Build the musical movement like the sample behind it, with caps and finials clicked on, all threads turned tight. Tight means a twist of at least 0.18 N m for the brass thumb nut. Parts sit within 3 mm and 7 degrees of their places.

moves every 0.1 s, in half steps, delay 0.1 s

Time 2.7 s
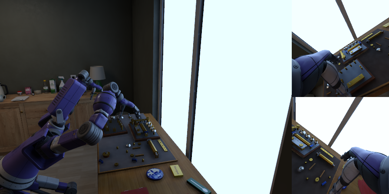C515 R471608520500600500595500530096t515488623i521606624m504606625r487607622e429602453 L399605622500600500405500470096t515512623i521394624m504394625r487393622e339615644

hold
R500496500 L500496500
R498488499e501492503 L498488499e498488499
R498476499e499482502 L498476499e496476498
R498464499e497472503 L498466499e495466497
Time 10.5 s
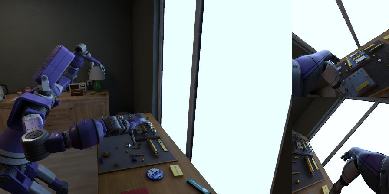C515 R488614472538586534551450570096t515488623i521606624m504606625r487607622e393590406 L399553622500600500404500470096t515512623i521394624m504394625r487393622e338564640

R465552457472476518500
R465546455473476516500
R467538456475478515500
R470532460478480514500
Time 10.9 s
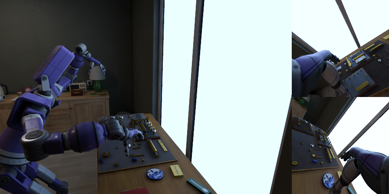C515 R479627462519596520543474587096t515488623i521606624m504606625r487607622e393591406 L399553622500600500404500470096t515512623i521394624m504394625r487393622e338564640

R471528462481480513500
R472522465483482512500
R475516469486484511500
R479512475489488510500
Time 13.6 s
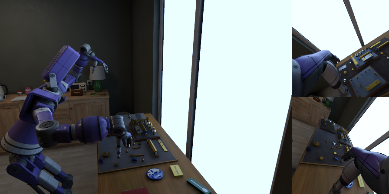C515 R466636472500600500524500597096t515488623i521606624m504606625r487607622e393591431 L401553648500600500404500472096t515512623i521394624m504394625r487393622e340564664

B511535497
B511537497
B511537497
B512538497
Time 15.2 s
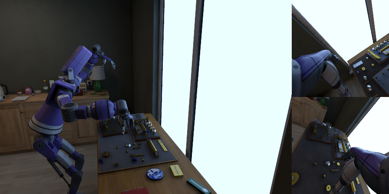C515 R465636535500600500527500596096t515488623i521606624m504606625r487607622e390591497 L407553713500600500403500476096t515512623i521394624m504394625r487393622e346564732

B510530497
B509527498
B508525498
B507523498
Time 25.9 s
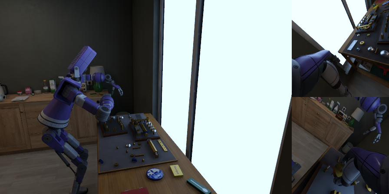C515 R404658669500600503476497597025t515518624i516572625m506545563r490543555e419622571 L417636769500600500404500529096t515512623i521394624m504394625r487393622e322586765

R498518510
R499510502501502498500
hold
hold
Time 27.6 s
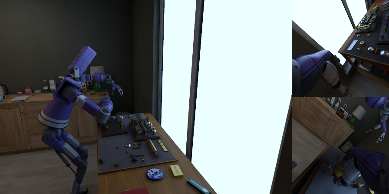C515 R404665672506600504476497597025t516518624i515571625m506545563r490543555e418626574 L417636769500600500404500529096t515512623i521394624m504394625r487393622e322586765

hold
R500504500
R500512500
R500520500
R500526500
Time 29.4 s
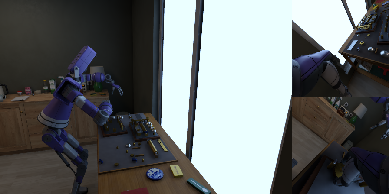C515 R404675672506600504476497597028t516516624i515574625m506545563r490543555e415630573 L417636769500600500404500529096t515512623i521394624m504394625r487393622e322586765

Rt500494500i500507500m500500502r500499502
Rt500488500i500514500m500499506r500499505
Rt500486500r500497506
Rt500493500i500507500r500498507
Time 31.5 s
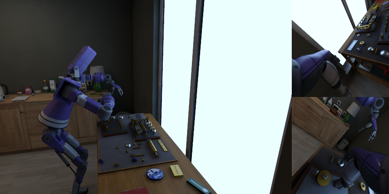C515 R410656678505600503488498599035t515512624i515580626m506543574r490540566e422622580 L417636769500600500404500529096t515512623i521394624m504394625r487393622e322586765

R569502565499536502500t500509500i500495500
R571506566499536502500t500508500i500495500
R571512566499536502500t500500499i500496499
R571518566500536500500t500504499i501489498m500500498r500500499
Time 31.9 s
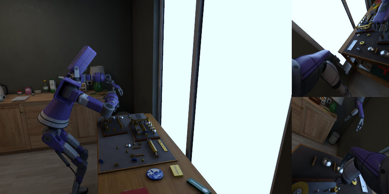C515 R425656691503600501514499599018t515524624i515571626m506543574r490540566e423622594 L417636769500600500404500529096t515512623i521394624m504394625r487393622e322586765

R571524566500536500500t500502500i500498500m500501500r500500501
R571530566502536501500t500505500i500498500m500501500r501500500
R569530565502534501500t500499501i499503501m500500501r500500501e485490575
R566532561500534500500t500501500i500499500e488476578
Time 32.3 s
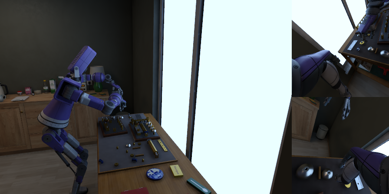C515 R440661706501600500540500592013t515527624i516565625m506544573r490540566e421622610 L417636769500600500404500529096t515512623i521394624m504394625r487393622e322586765

R557528553500528500500t499500500i499501500e492466569
R545524541502522501500e493464558
R533518528503516499500e491472542
R521512516501510498500i500501500e492484527
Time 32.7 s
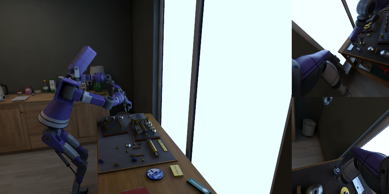C515 R453667717499600499558501581013t515527624i515566625m506543574r490540566e419615625 L417636769500600500404500529096t515512623i521394624m504394625r487393622e322586765

R508508506e497496512
R502502501501502498500e499500502
R500500500e501500498
hold
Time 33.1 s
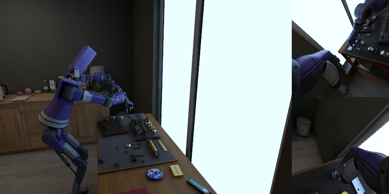C515 R455669719500600500562501578013t515527624i515567625m506543574r490540566e418613629 L417636769500600500404500529096t515512623i521394624m504394625r487393622e322586765

hold
hold
hold
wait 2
R500508500
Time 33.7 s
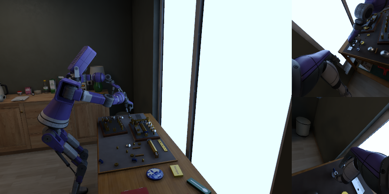C515 R455669719500600500562500578013t515527624i515567625m506543574r490540566e418613629 L417636769500600500404500529096t515512623i521394624m504394625r487393622e322586765

R502516501500502500500e497498505
R501524503500504500500e497496507
R502526501500504500500e494502508
R502522501e493506506
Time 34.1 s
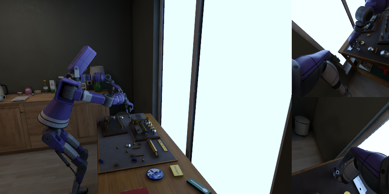C515 R455673720500600500564500577013t515527624i515567625m506543574r490540566e417613630 L417636769500600500404500529096t515512623i521394624m504394625r487393622e322586765

R502516501
hold
hold
Rt501502500i500498500
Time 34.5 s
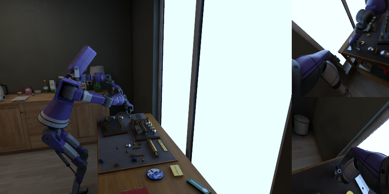C515 R456675720500600500564500577013t515527624i515567625m506543574r490540566e416614631 L417636769500600500404500529096t515512623i521394624m504394625r487393622e322586765

Rt500505500i500496500
hold
Rt500504500i500496500
Rt500504500i500496500
Ri500496500
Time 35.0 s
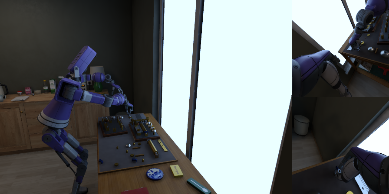C515 R456675720500600500564500577006t515532624i515562625m506543574r490540566e416614631 L417636769500600500404500529096t515512623i521394624m504394625r487393622e322586765

Rt500504500i500496500
Rt500504500i500496500
Rt500501500i500499500
Rt501505498i501495498m500500499r500500499
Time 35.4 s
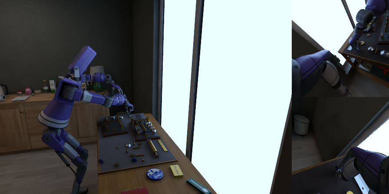C515 R456675720500600500564500577002t515534625i516559626m506543574r490540566e416614631 L417636769500600500404500529096t515512623i521394624m504394625r487393622e322586765

Rt501509497i501491497m500500497r500500497
Rt501511496i502489496
Rm500500497r500500497
Rt502511497m500500497r500500497
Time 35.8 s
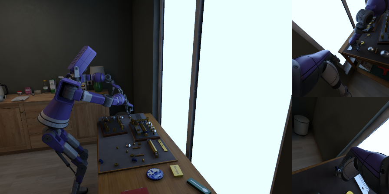C515 R456675720500600500564500577000t515535624i516558625m506544571r490540563e416614631 L417636769500600500404500529096t515512623i521394624m504394625r487393622e322586765

Rt501507498i501493498m500500497
Rt501504499i500496499m500500497r500500497
Rm500500497r500501498
hold
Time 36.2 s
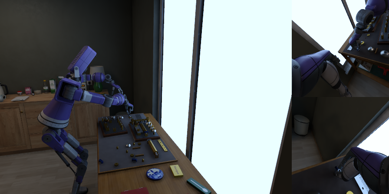C515 R456675720500600500564500577001t515535624i516558625m507544568r490540560e416614631 L417636769500600500404500529096t515512623i521394624m504394625r487393622e322586765

R500492500r500501499
R498480499
R494468493
R489458486
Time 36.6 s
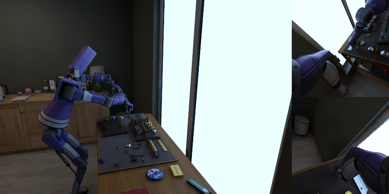C515 R455673720500600500564500577001t515535624i516558625m507544566r490541559e417613630 L417636769500600500404500529096t515512623i521394624m504394625r487393622e322586765

R480452471501498498500
R469448457501496498500
R456454442500496500500t502506498i501494498e533486423
R447460434500494500500t502507498i501493498
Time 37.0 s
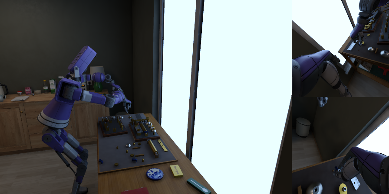C515 R450662712501600501563499578001t515535624i516558625m507544566r490541559e423611620 L417636769500600500404500529096t515512623i521394624m504394625r487393622e322586765

R440464424500494500500t502508498i501492498m500501498r500501499
R439466423500494500500t501509497i501491497r500501498
R439472423500494500500t501511497i502490496m500501498
R439476423500494500500m500500498r500501498e506492426
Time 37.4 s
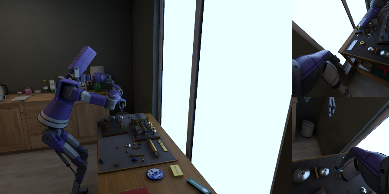C515 R437654696503600502559497581001t515535624i516558625m507545565r490542557e428610602 L417636769500600500404500529096t515512623i521394624m504394625r487393622e322586765

R443488428500494500500
R450500437500494500500
R459512450499496502500
R470520464499496502500
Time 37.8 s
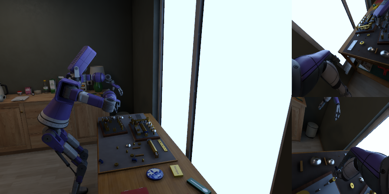C515 R426652682503600503556496583001t515535624i516558625m507545563r490543556e428610587 L417636769500600500404500529096t515512623i521394624m504394625r487393622e322586765

R485522480t502509497i501492497
R494518493t501506499i500495499
Rt501504499i500496499m500500502r500499501
Rr500499502
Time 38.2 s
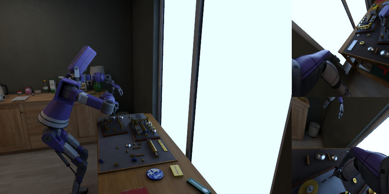C515 R423656678503600503555496584001t515535624i516558625m507545563r490543556e426613582 L417636769500600500404500529096t515512623i521394624m504394625r487393622e322586765

R500500500m500500503r500499503
hold
hold
hold
hold
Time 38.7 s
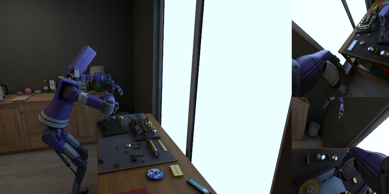C515 R423656678503600503555496584002t515535624i516558625m507545566r490542559e426613582 L417636769500600500404500529096t515512623i521394624m504394625r487393622e322586765

R500502500500508500500
R502502501500516500500
R502504501503522499500
R502504501503524499500e498510514
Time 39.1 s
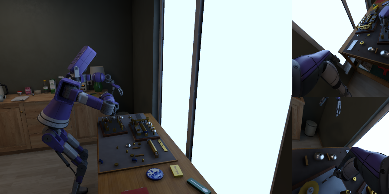C515 R423657678503600503561496579002t515535624i516558625m507545566r490542559e426614583 L417636769500600500404500529096t515512623i521394624m504394625r487393622e322586765

R501508498500518500500
R501510498500510500500
R500510500
R500508500
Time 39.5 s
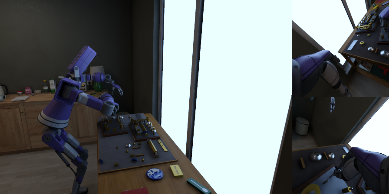C515 R423658678503600503570495571002t515535624i516558625m507545566r490542559e425616585 L417636769500600500404500529096t515512623i521394624m504394625r487393622e322586765

hold
hold
hold
R502506501
R502512501
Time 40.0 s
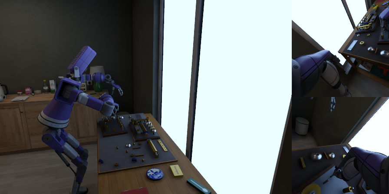C515 R423659678503600503570495571002t515535624i516558625m507545566r490542559e425617585 L417636769500600500404500529096t515512623i521394624m504394625r487393622e322586765

R500522500
R500530500
R500534500
R500532500
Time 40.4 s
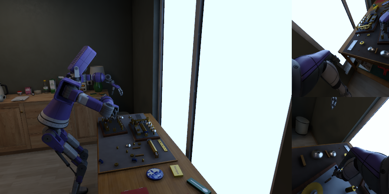C515 R423665678503600503570496571002t515535624i516558625m507545566r490542559e424619585 L417636769500600500404500529096t515512623i521394624m504394625r487393622e322586765

R499524497
R501516498
hold
hold
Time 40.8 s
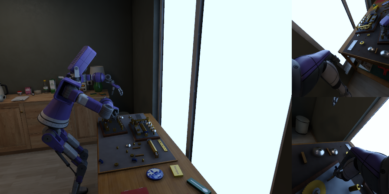C515 R423669678503600503570495571001t516535624i516558625m507545566r490542559e422622585 L417636769500600500404500529096t515512623i521394624m504394625r487393622e322586765

Rt500505498m500499501
R500502500t500505499
hold
Rt500504499
Rt500503499i501496499
Rt500501500i500499500
Rt500499500i500501500
Rt500499500i500501500
